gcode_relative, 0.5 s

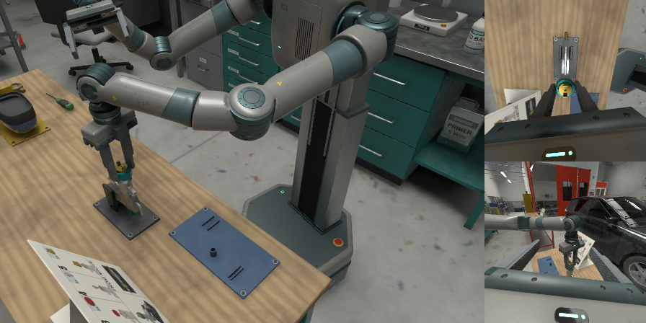R 670 -161 464, 22 96 -19, 96 -25 -15, 128. L 746 34 210, 0 0 -100, -93 -37 0, 47. Base. Camera 921 822 889, -44 -61 -66, -82 58 1

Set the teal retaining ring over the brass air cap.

T2 G91 G1 X-0.4 Y0.2 Z-4.8 A0.0 B0.0 C0.0 S41.5
